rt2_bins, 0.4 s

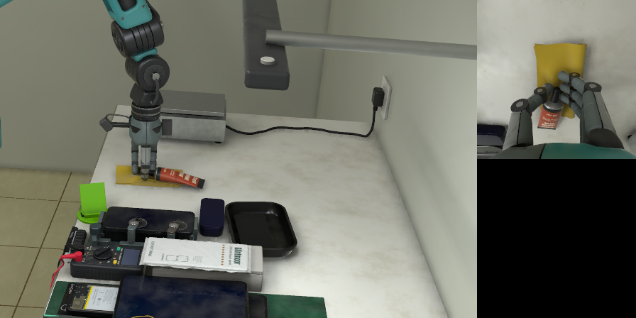R 428 203 20, 0 0 -100, -14 99 0, 9, tips 0 -13 122, 19 10 123, 0 11 124, -19 10 123. Camera 561 -1292 787, 4 90 -44, 100 0 8

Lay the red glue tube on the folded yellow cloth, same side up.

0 128 128 135 128 128 128 153 128 117 128 128 139 128 128 139 128 128 139 128
